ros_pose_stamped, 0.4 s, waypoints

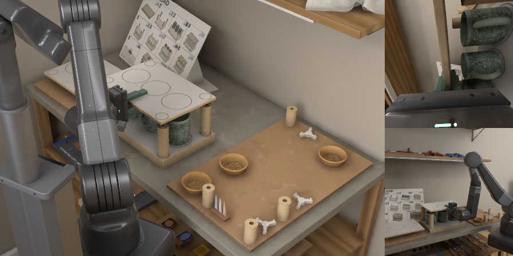R 506 181 168, 94 -35 -2, -2 0 -100, 10. Base. Camera -771 -671 1142, 72 38 -58, 47 -88 1
pose: {position: {x: 0.5064, y: 0.1812, z: 0.1678}, orientation: {x: -0.409, y: 0.585, z: -0.575, w: 0.399}}
gripper: {position: 0.0099}
base: {forward: 0.0000, left: 0.0000, turn_left: 0.000}

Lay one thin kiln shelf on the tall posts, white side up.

pose: {position: {x: 0.5092, y: 0.1805, z: 0.1552}, orientation: {x: -0.396, y: 0.574, z: -0.588, w: 0.409}}
gripper: {position: 0.0000}
base: {forward: 0.0001, left: 0.0001, turn_left: 0.000}
